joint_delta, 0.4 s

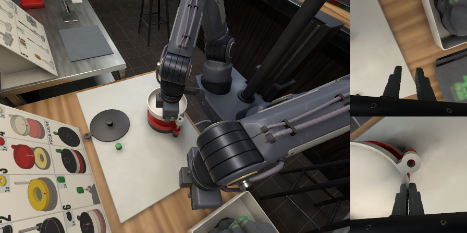R joints -24 37 11 95 -27 63 76, 434 -7 125, 1 0 -100, 46 89 0, 2. L joints -5 26 -1 80 -20 76 -18, 508 244 202, 0 0 -100, 46 89 0, 22. Torso joints 478. Base. Camera 641 274 631, -38 -44 -81, -86 49 13

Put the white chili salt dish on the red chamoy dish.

R513531498523476450518498 L500500500500500499500500 B500500500
